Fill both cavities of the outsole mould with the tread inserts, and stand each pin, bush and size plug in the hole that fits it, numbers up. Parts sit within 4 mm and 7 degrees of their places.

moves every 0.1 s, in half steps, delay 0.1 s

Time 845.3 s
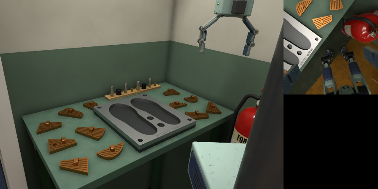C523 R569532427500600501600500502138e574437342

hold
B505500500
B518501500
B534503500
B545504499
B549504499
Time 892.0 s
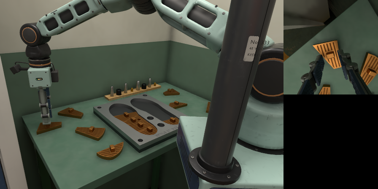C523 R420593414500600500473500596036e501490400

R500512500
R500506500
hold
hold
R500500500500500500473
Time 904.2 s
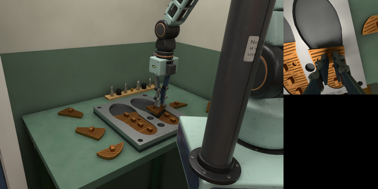C523 R522587445499600501579500561012e557449400

R499504497
R500502500
hold
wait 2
R500502500
R502504501
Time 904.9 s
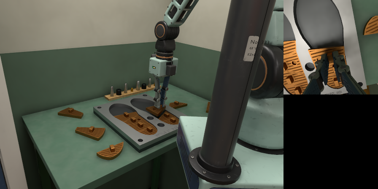C523 R522588444500600500578500563012e557450401

R504508501
R502510501
R500510500
R500510500
R500510500
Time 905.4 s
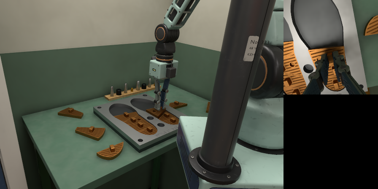C523 R522591445500600500578500563012e556451402

R500510500
R501510498
R501510498
R500506500
hold
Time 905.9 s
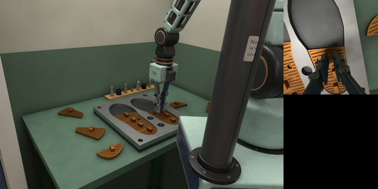C523 R522594444500600500578500563012e555452404

R500500500
hold
hold
R500500500500500500510
R500500500500500500507
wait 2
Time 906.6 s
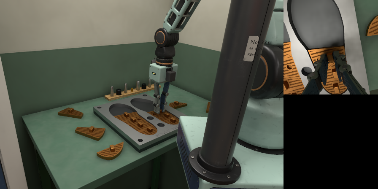C523 R522594444500600501578500563019e555452404

R500496500
R500486500
R504472501
R509460503500504500500
R526462511500510500516
